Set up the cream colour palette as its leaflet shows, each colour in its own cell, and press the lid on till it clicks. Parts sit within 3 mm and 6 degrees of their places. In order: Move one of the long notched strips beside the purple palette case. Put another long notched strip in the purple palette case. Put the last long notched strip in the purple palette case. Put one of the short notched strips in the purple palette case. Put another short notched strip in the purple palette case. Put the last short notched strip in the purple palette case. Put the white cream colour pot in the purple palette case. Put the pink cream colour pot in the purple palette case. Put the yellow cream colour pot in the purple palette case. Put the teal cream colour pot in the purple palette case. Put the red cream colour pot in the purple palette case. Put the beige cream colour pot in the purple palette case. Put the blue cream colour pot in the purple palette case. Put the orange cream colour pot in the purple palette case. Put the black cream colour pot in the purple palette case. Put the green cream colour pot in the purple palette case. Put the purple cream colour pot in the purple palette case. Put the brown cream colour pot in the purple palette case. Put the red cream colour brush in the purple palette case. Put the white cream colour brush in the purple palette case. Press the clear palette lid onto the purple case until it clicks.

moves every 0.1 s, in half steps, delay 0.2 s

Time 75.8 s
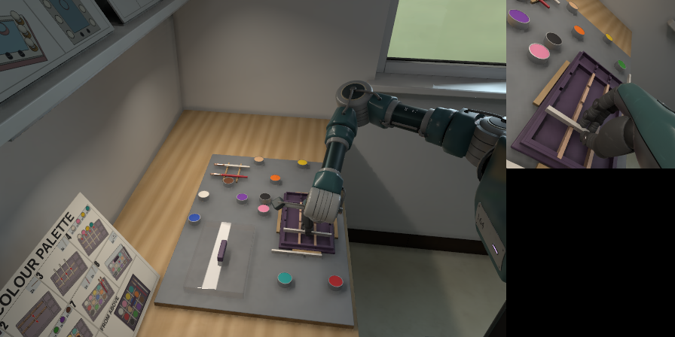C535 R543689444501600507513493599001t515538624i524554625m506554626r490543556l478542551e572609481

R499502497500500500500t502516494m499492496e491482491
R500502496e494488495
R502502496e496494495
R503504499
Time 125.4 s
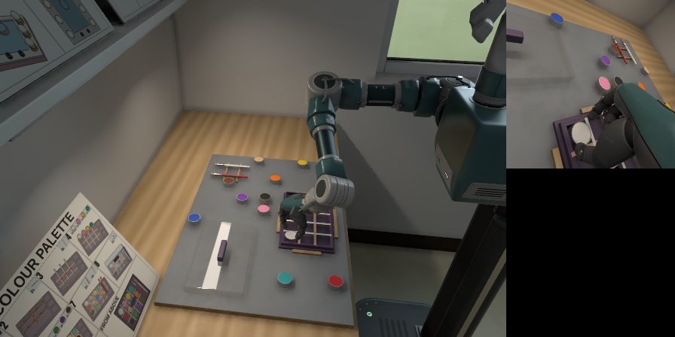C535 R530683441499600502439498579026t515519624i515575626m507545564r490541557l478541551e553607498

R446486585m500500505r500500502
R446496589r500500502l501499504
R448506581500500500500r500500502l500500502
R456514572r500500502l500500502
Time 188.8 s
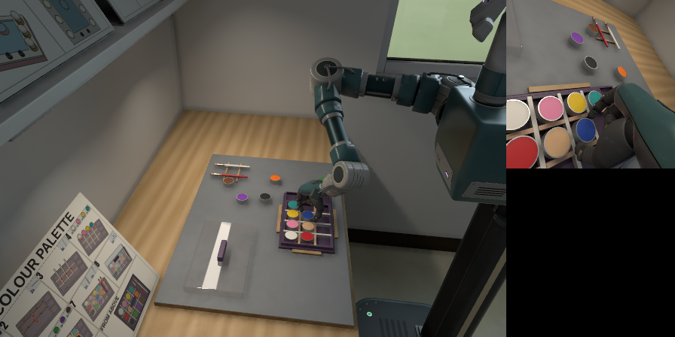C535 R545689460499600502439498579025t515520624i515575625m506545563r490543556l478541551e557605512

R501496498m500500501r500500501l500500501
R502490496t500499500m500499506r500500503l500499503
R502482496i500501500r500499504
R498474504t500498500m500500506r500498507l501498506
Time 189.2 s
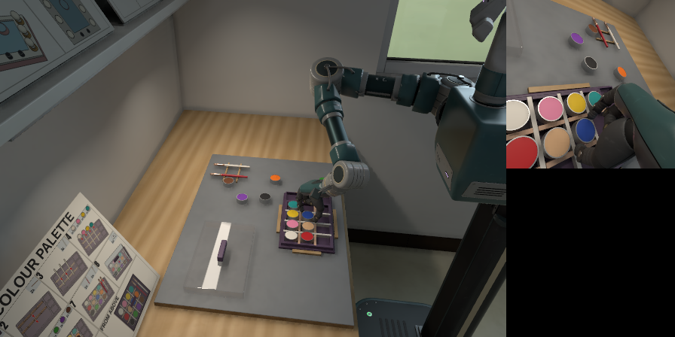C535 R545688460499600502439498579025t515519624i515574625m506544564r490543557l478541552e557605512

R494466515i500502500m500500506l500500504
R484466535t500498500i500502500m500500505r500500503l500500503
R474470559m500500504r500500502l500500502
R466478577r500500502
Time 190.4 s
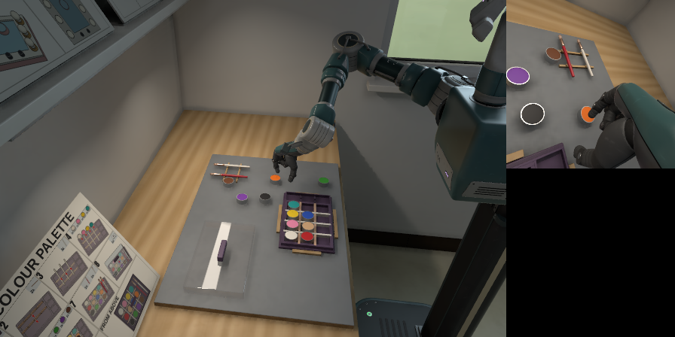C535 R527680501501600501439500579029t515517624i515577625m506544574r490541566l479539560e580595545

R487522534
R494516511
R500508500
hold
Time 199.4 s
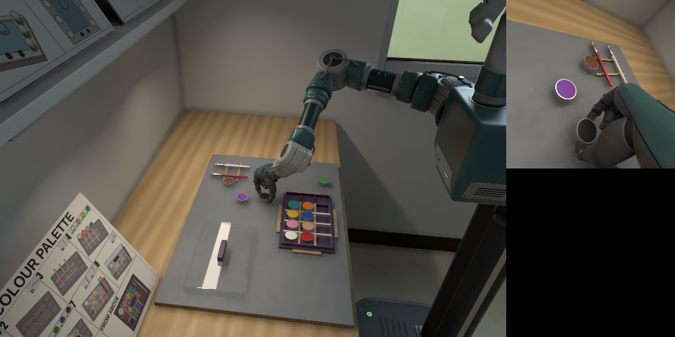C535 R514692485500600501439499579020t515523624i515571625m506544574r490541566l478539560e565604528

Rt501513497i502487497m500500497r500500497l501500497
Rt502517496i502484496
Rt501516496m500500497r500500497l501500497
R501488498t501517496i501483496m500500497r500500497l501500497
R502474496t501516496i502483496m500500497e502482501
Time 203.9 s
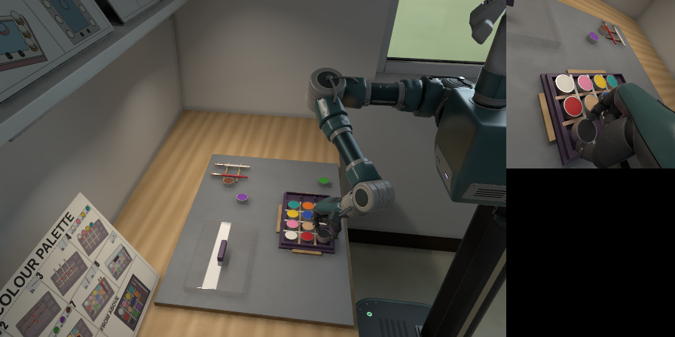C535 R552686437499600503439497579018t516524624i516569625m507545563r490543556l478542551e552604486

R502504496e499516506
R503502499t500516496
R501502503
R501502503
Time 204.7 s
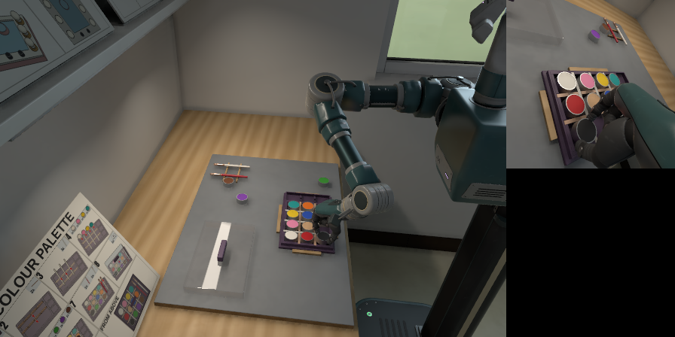C535 R552688437499600503439497579018t516524624i516569625m507545563r489543556l478542551e552607487

R504500497
R503502499
hold
hold
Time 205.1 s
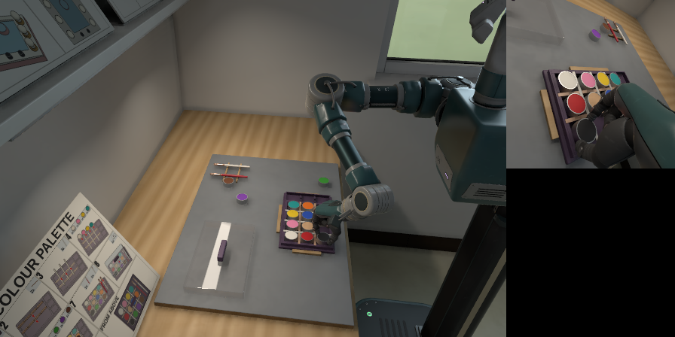C535 R552688437499600503439497579018t516524624i516569625m507545563r489543556l478542551e552608487

Rt500512498i501487497
Rt500504499i500496499
Rt500499500i500501500
R501500498t500499500
Rt500498500i501501500
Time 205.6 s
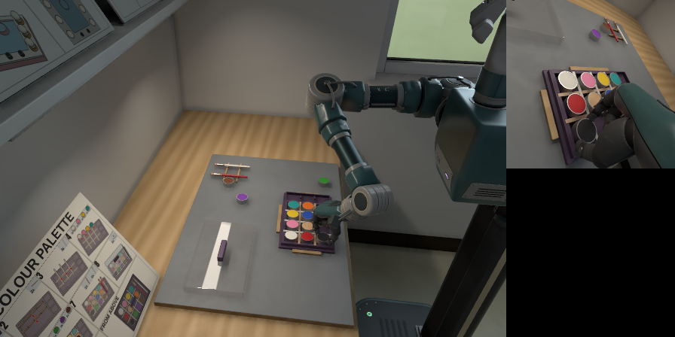C535 R552688437499600503439497579019t516524624i515570625m507545563r489543556l478542551e552608487

Rt500497500i500502500
Rt500495500i500505500m500500502r500499501l500499501
Rt500494500m500499506r500498504l500500503
Rt499494500r500499504l500499504
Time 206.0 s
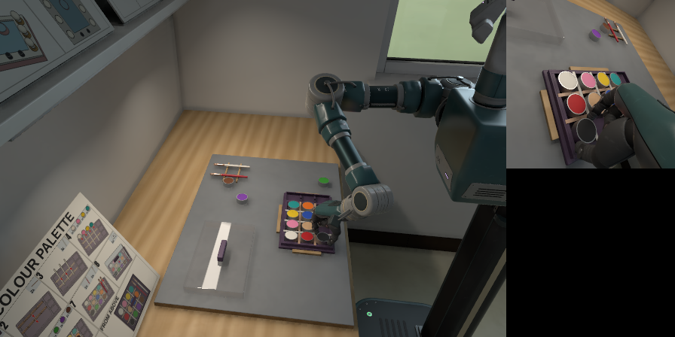C535 R552688437499600503439497579022t516522624i516573626m507545563r489543556l478542551e552608487

Rm500500506r500499507l502497504
Rt499497500m500500506l501498505
R503498499r500499505
hold
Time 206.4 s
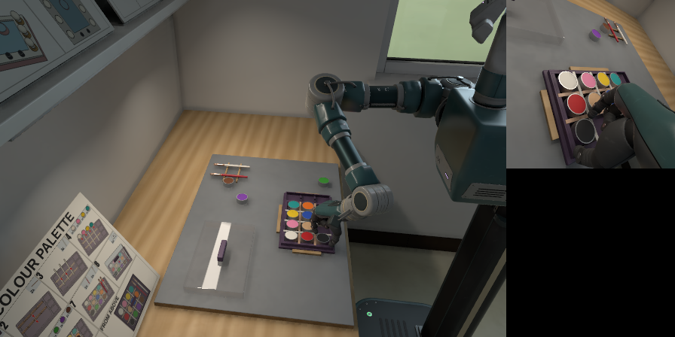C535 R552688437499600503439497579030t515516624i515577626m507544570r490541562l478539556e552608487

R501496498t500501500m500500501l501500502
R501494498t500503500
R501486498
R502476501500502500500
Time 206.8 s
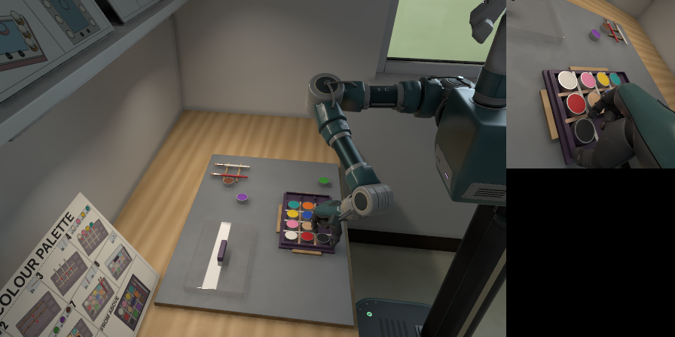C535 R552688437499600503439497579030t515515624i515577626m506544574r490540566l479539559e552607487

R504468513500506500500
R507464531500512500500t500499500i500501500e503466529
R510466559500522500500e507458547
R514472584500528500500e513444566
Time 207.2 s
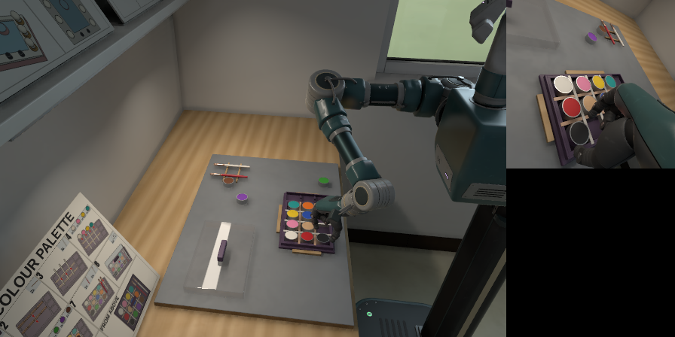C535 R553683439499600503442497581028t515517624i515577626m506544574r490540566l479539560e553603490

R517480601500532500500e520452578
R519484607500532500500e526450584
R519490607501532498500e531454586
R519494607501532498500e539468590
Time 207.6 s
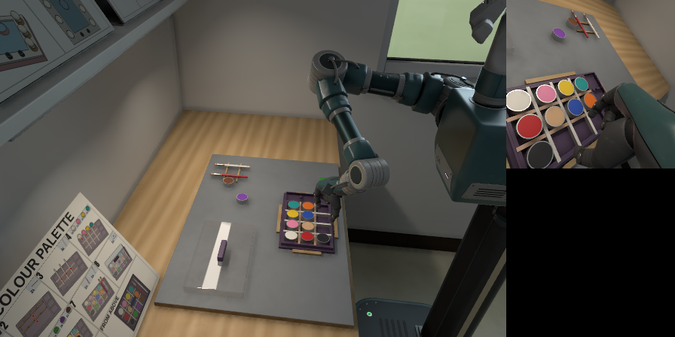C535 R555677456499600502459498591029t515516624i515577626m506544574r490540566l479539560e557592506

R519500607500532500500e546486594
R517502606500532500500
R517506606500534500500
R516512603500534500500e566516598
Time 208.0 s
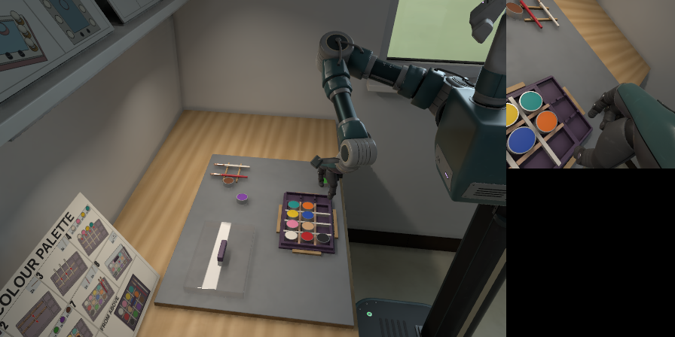C535 R559677479500600501481499598029t515516624i515577626m506544574r490540566l479539560e566588525

R515520596502532501500e564526585
R514526582503530499500
R509526552502522501500
R505522525502512501500
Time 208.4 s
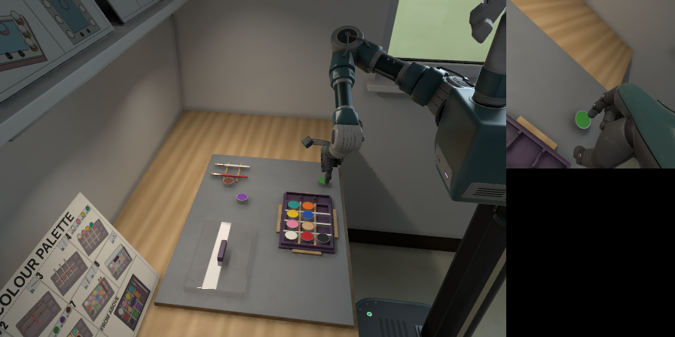C535 R563680501500600501505499600029t515516624i515577626m506544574r490540566l479539560e579592543

R503512508
R502504501500502500500
hold
hold
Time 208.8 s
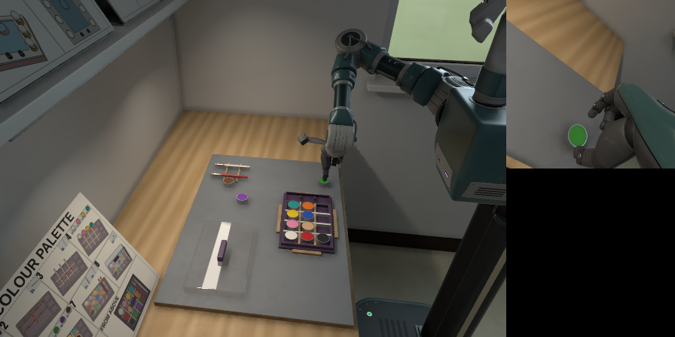C535 R564684507500600502513498599029t515516624i515577626m506544574r490540566l479539560e581594545

R503508499
R504518497
R504526497501500498500
R503528499t500503500i500497500
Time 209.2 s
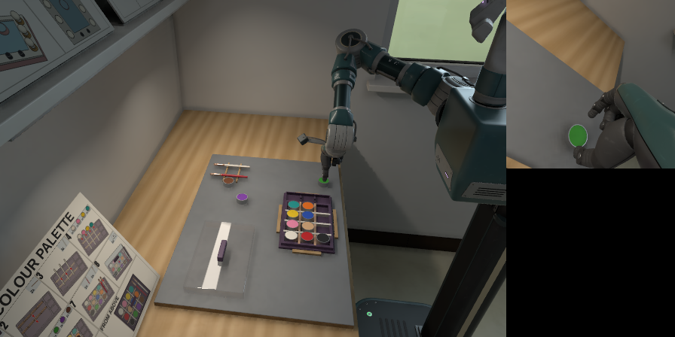C535 R564685507500600501513499599029t515516624i515577626m506544574r490540566l479539560e581595545

R503526499t500505500i500495500
R503518499i500495500
Rt500504500i500495500
R501502498t500504500i500495500
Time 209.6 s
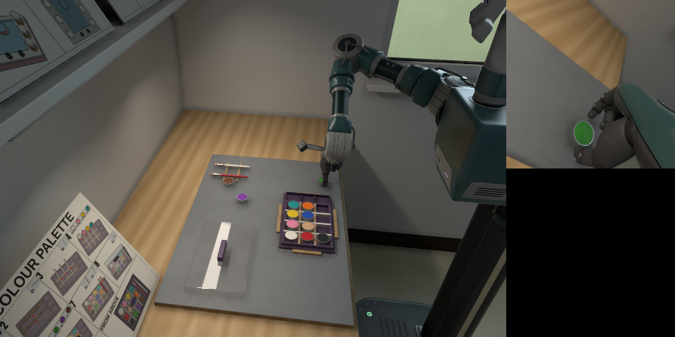C535 R564691507501600502513498599025t515519624i515574626m507544574r490540566l479539560e579598544

Ri500494500
Rt499500500i500499500
Rt500505499i500493498l500500499
Rt501512497i501487496m500500497r500500497l500500497
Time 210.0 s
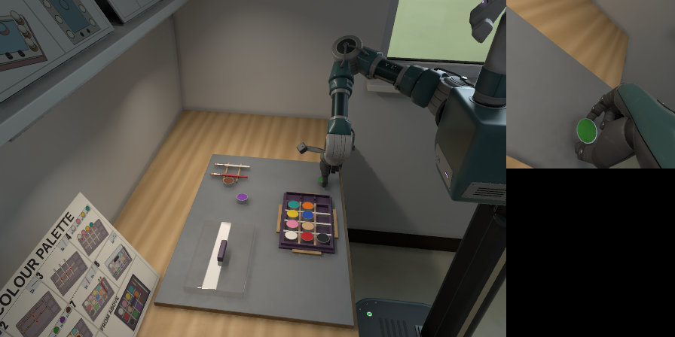C535 R564691507501600502513498599020t515522624i515570626m507544574r490540566l479539560e579599544

Rt502518496i502483495
Rm500500497
R502496496m500500497r500500497l501501497
R502486496t501517496i502484496m500500497
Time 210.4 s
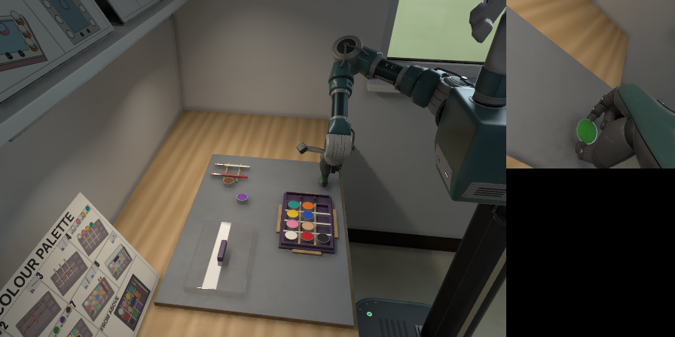C535 R564691507501600502513498599018t515523624i515568625m507544571r490540563l479539557e579599544

R502474496m500500497r500500497
R500466487500494500500m500500497r500501497l500500498
R497462471500488500500
R492464442500476500500m500500497r500501497l500500498
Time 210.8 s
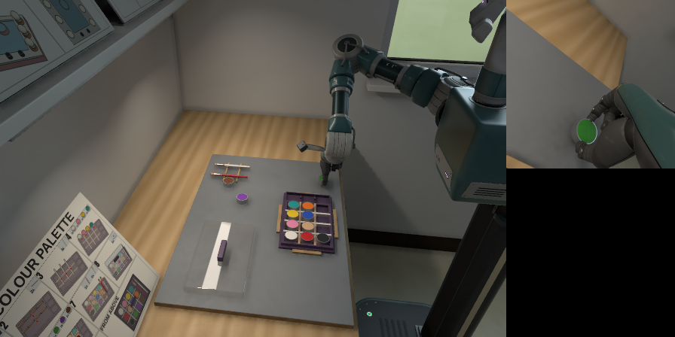C535 R564688506501600502513498599018t515523624i515568625m507544568r490540560l479540554e580596544

R487472417500468500500e448480439
R486480398500462500500
R484484392500462500500m500501498r500501499l500501499
R485490391500462500500
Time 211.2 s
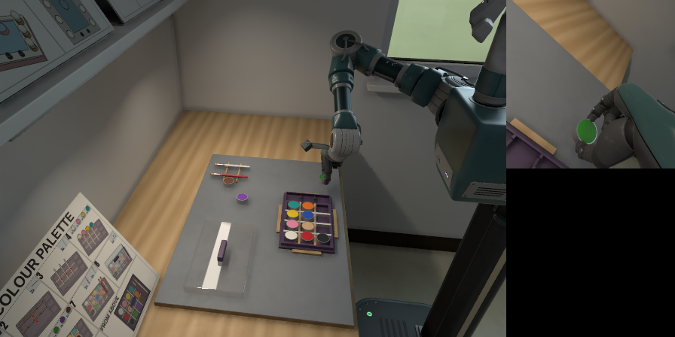C535 R562681493501600502494499600018t515523624i515568625m507544564r490541557l479540552e570592533

R483496390500462500500
R483500390500462500500r500501499l500501499
R485504391498462499500
R486508398497462501500
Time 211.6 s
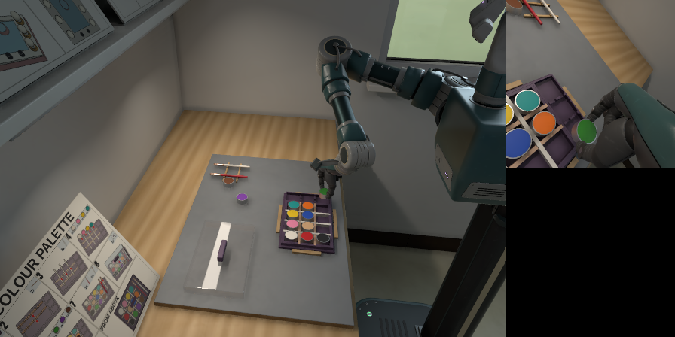C535 R558680470500600502467498594018t515523624i515568625m507545563r490542557l478541551e559593513

R487514412499464502500e481504424
R491516439499472502500
R496514464500482500500
R499508484
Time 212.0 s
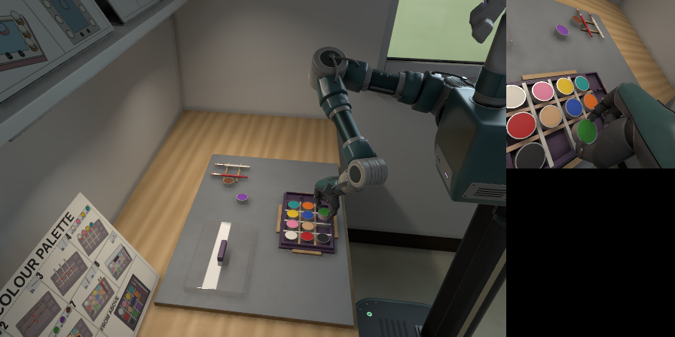C535 R554682451500600502444498583018t515523624i515568625m507545563r490542556l478542551e554595497

hold
hold
hold
hold
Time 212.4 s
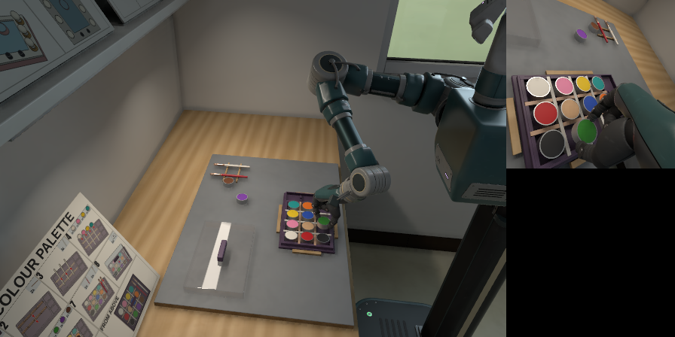C535 R554684448500600502440499580018t515523624i515568625m507545563r490542556l478542551e554595495

R501508498499500502500
R501514498t500517496r500501500
R503518499498500499500
R501516498
R501514498
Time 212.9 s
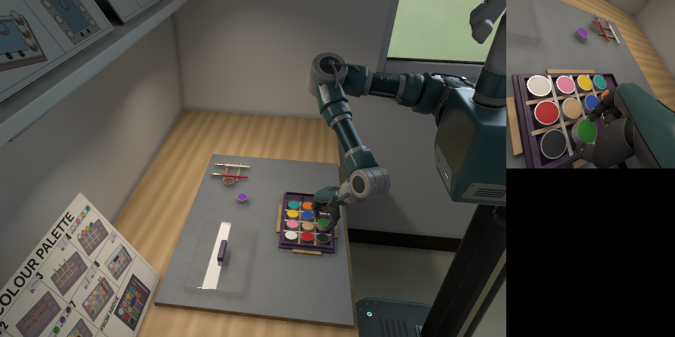C535 R554686448500600501440499580018t515523624i515568625m507545563r490543556l478542551e554597495

R501510498
R503506499
hold
hold
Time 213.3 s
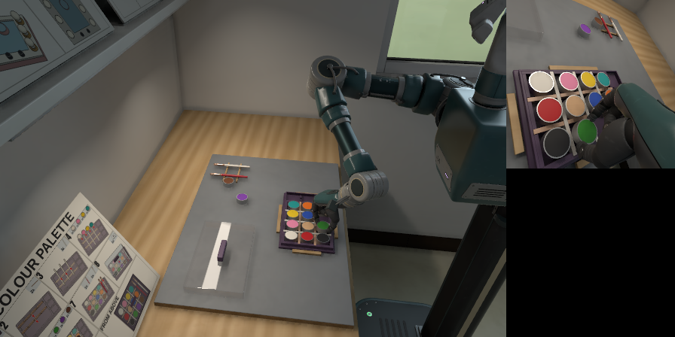C535 R554688448500600500440500580018t514523624i515568625m507545563r490543556l478542551e553599495

R502500496t500513497i502487497
Rt500504499i501496499
Rt500499500i500501500
Rt500499500i500501500
Rt500498500i500502500
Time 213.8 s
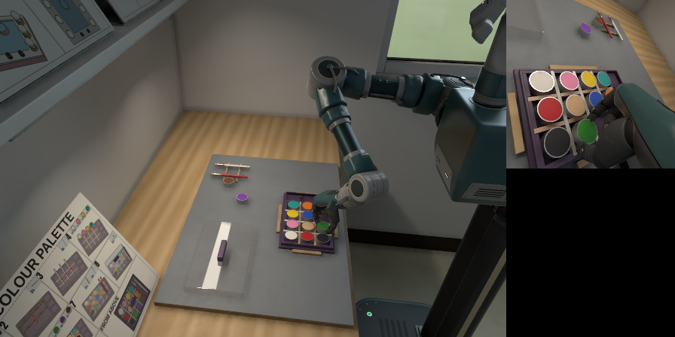C535 R554689448500600500440500580020t514522624i515569625m507545563r490543556l478542551e553599495

Rt500498500i500503500
Rt501495500i500507500m500500502r500499501l500499501
Ri500508500m500499506r500500503
Ri500509500m500498507r500498506l501498505
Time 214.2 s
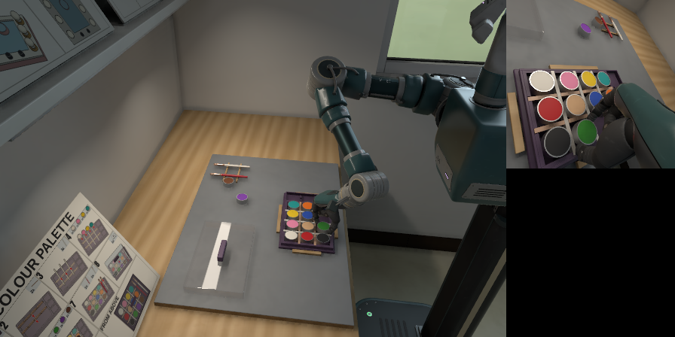C535 R554689448500600500440500580023t514520624i515570625m507545563r490543556l478542551e553599495

Rt501500500m500499507r500499504l501499504
R500500500t500501500m499500505r500497504l501499506
Ri501501501m499500504r500498504
R503498499l500499504
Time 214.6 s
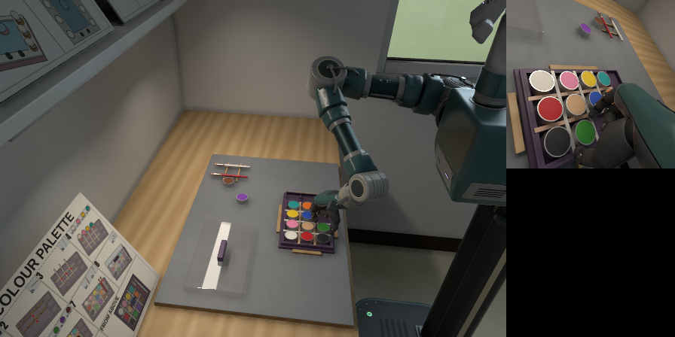C535 R554688448500600500440500580029t515517624i515578625m507543571r490541561l478540555e553599495

Rl500500502
R501496498i500499500r500501501
R501486498i499498500r500501501
R500476500t500502500
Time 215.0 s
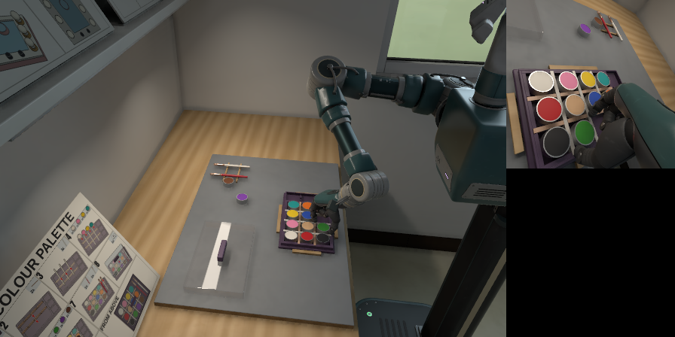C535 R554688448500600500440500580029t515517624i516579626m506543574r490539565l478539559e553598495

R491466504t500500501
R476462512t500499500
R451466529
R429472542
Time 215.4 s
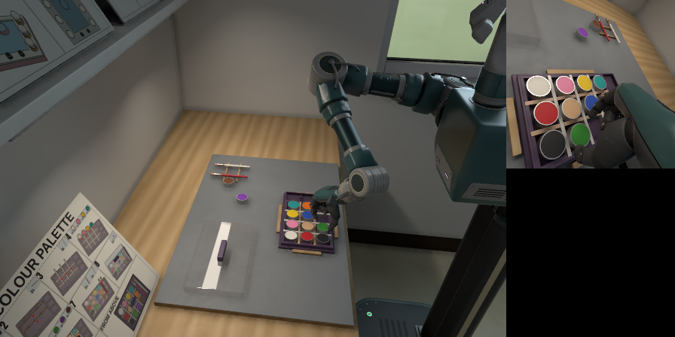C535 R552683449500600500440500580027t515518625i515577626m506543574r490540566l479539560e555594498

R415478550502498501500
R412484551
R410490552
R410494552
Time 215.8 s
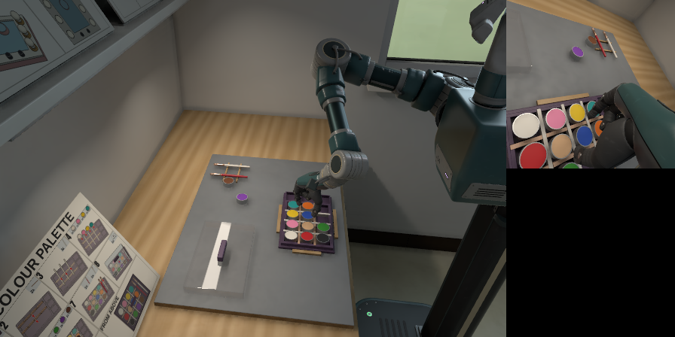C535 R537678458501600501439500579029t515517624i515577626m506543574r490540566l479539560e559589510

R409498554
R409502554
R411506553
R412510551
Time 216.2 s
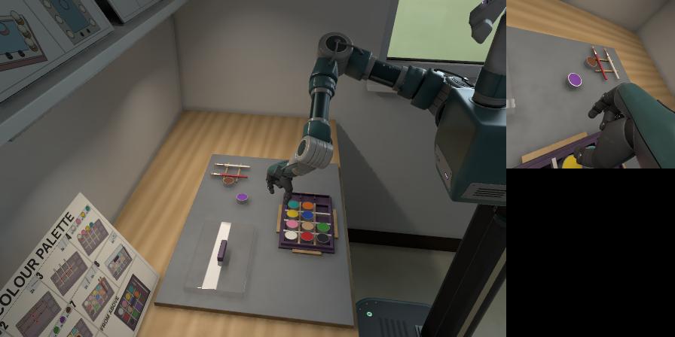C535 R518677470501600501439500579029t515517624i515577626m506543574r490540566l479539560e561589517

R419518548e498516504
R429524540
R454526523
R478524511
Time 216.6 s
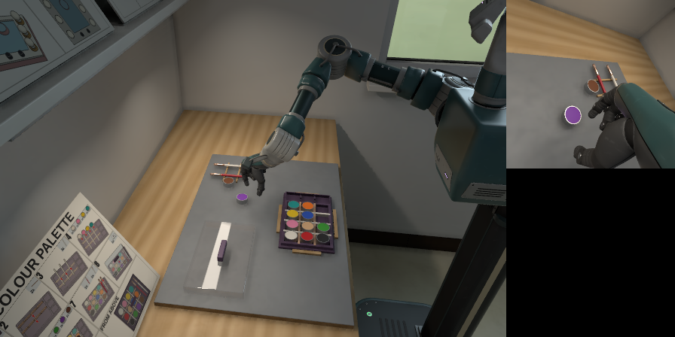C535 R500680481501600501439500579029t515517624i515577626m506543574r490540566l479539560e561593518

R495514502
hold
hold
hold
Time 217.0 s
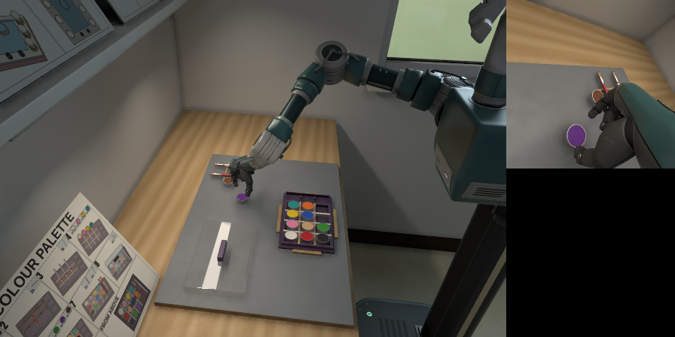C535 R495684484501600501439500579029t515517624i515577626m506543574r490540566l479539560e560595517

R501508498
R501518498499500502500
R502526496
R504528497t500503500i500496499
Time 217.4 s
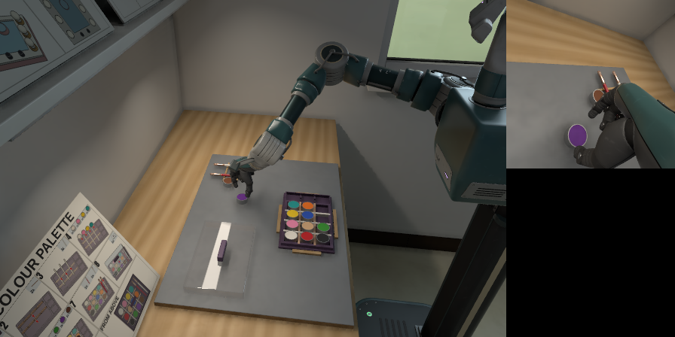C535 R495686484500600501439499579029t515517624i515577626m506543574r490540566l479539560e560596517

R504524497t500505500i500493499
R501516498i500494500
R501508498t500504500i500496500
Rt500504500i500496500
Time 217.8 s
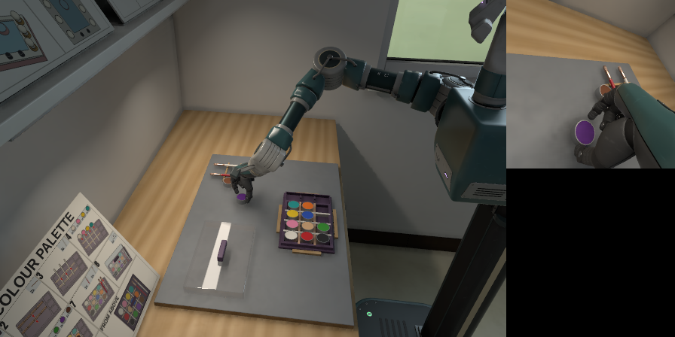C535 R495691484500600501439499579022t515520624i515572625m506543574r490540566l479539560e559599516

Ri500495500
Rt500499500
Rt501505499i501495499
Rt501512497i502489497m500500498r500500497l500500497
Rt501519496i502485496m501500497l501500497
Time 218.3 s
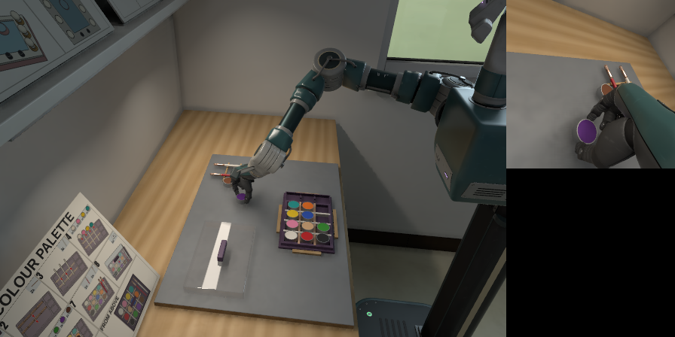C535 R495691484500600501439499579020t515521624i515569626m506543574r490540566l479539560e559600516

Rt501517496
R501496498t501517496i501484496m500500497r500500497l501501498
R501488498m500500497l501500498
R504476497m500500497r500500497l500500498
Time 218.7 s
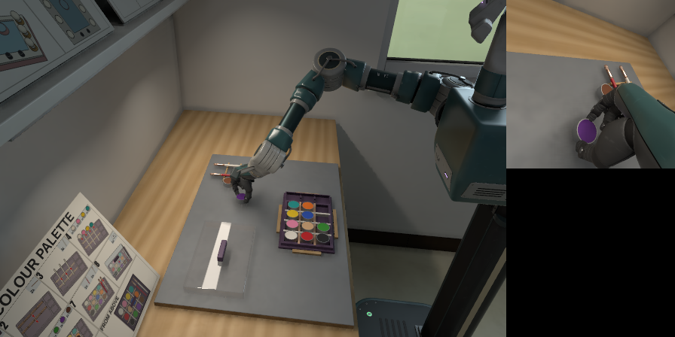C535 R495691484500600501439499579017t515524624i515569625m507543570r490540563l479540557e559600516

R511468497m500500497r500500497l500500498
R521462491
R544464480m500500497r500501497l500501498
R569470471
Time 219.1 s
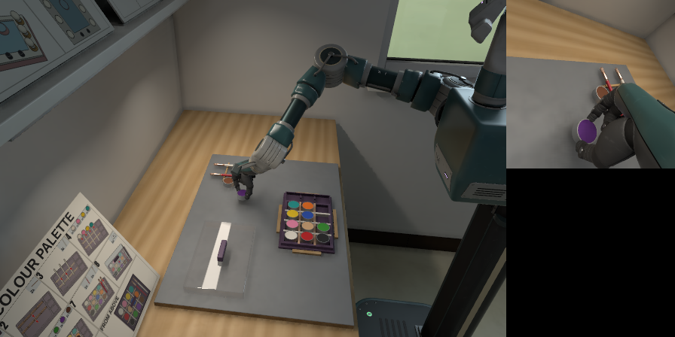C535 R497686483500600501439499579017t515524624i514569625m507543567r491540559l479540554e560596518

R587476464
R595482462m500501498r499501499l500501498
R598490459
R598494459501500498500
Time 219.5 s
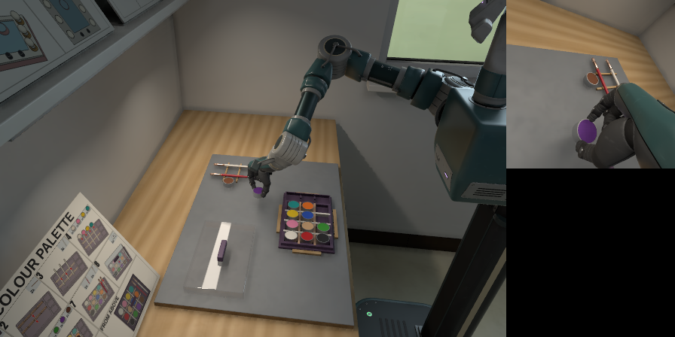C535 R513680477499600501439499579017t515524624i514569625m507543564r490541557l479541552e562591520

R598496459i503483495m500501499r500501499e494490481
R598500459
R598504459
R598508459
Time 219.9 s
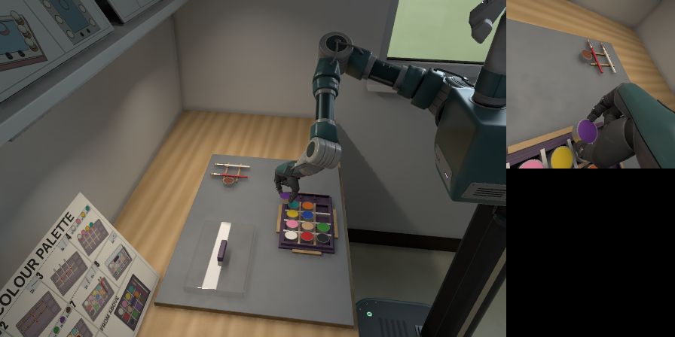C535 R533679468499600501439499579018t515524624i515569625m507545563r490542556l478542551e561589517

R589512463
R576516467
R553518476
R530516486
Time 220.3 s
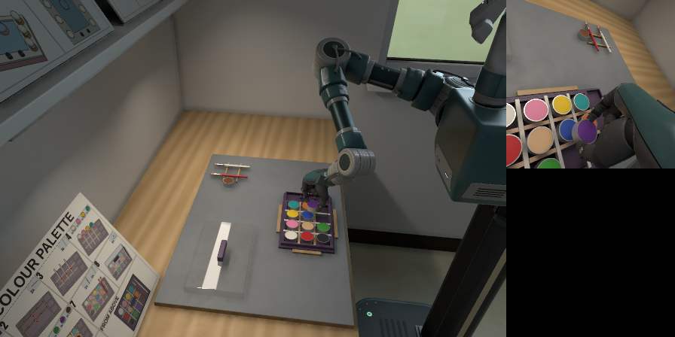C535 R551682461499600501439499579018t515524624i515568625m507545563r490542556l478542551e558592509

R514510494
hold
hold
hold
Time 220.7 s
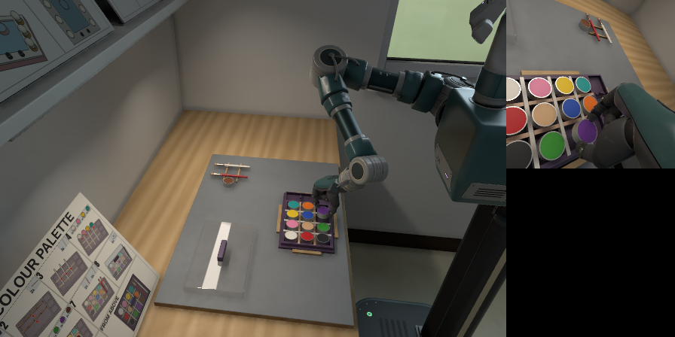C535 R555684459500600501439499579018t515524624i515568625m507545563r490542556l478542551e556595506

R500506496500502500500
R500512496
R502516496
R502516496
R502516496
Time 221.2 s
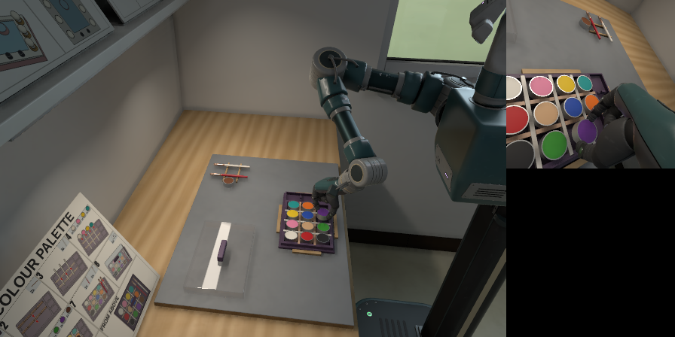C535 R555686459500600501439499580018t515524624i515568625m507545563r490542556l478542551e556597506

R501512498
hold
hold
hold
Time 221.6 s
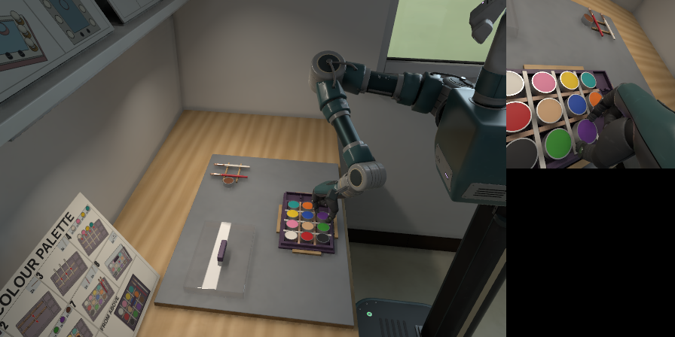C535 R555688459500600501439499580018t515524624i515568625m507545563r490542556l478542551e556598505

Rt500509498i501492498
Rt500499500i500499500
Ri500501500
Rt500499500i500502500
Rt500499500i500502500
Rt500498500i500503500
Rt500496500i500505500m500499504r500500503l500499503
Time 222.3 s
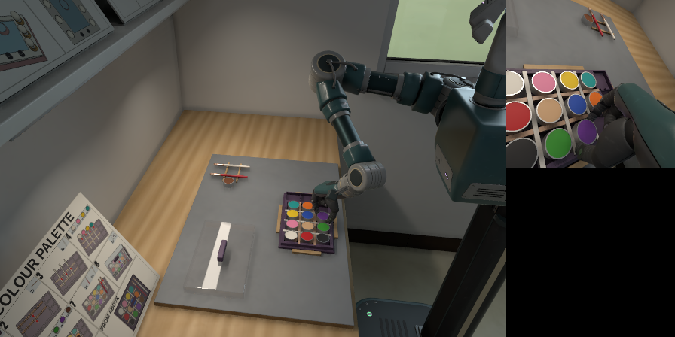C535 R555688459500600501439499580022t515521624i515571625m507545563r490542556l478542551e556598505

Ri500505500m500499506r500499504
Ri500505500r500498507l501498506
Ri500502500m500500506l500499504
Rm500500506r500500504l500500503
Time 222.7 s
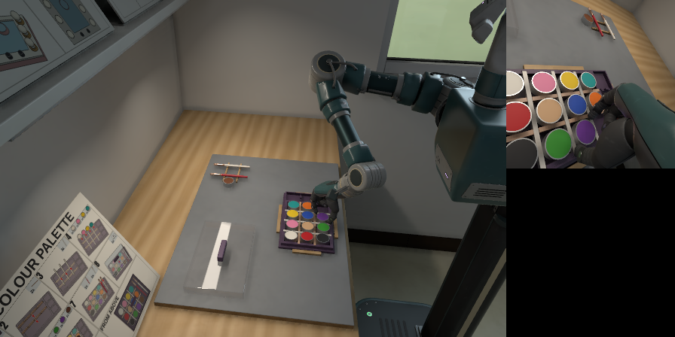C535 R555688459500600501439499580027t515518624i515576625m507544568r490541560l478540554e556598505

Ri500499500r500500502l500500502
R501498498r500500502
R501496498
R503490499r500500502l500500501
